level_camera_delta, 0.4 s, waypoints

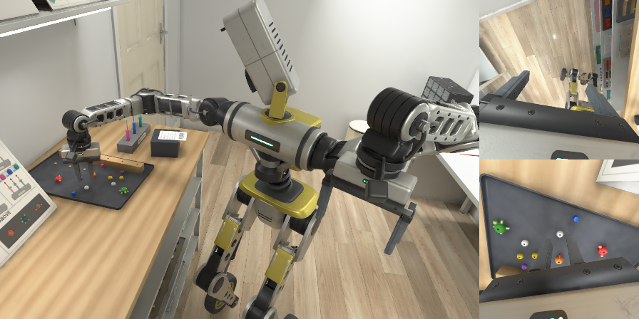R -458 687 933, 0 100 0, -94 0 -33, 28. L 232 368 418, 0 100 0, -81 0 58, 110. Base. Camera 742, 5 52 85, 99 -10 0

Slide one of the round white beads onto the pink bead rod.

R498536499 L500500500 B500500500
